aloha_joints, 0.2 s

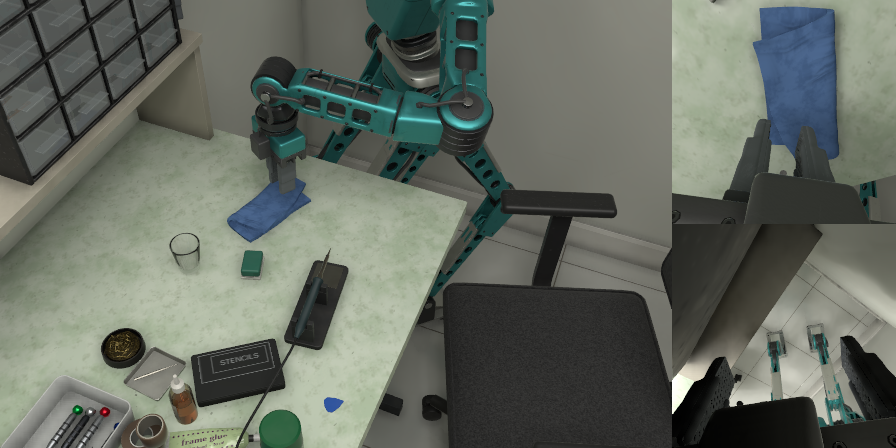R joints 113 3 -102 59 -65 94 -126, 519 3 1032, 0 0 -100, 0 -100 0, 94. L joints 49 63 -50 107 74 -97 50, 421 330 833, 0 0 -100, 23 -97 0, 24. Torso joints 130. Camera 666 1241 1710, -24 -64 -73, -93 36 -1
[0.860, 1.095, -0.868, 1.862, 1.291, -1.699, 0.866, 0.26, 1.972, 0.055, -1.772, 1.022, -1.139, 1.635, -2.202, 1.00, 0.130]

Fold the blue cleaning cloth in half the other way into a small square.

[0.815, 1.106, -0.850, 1.897, 1.279, -1.685, 1.147, 0.26, 1.972, 0.055, -1.772, 1.022, -1.139, 1.635, -2.202, 1.00, 0.130]
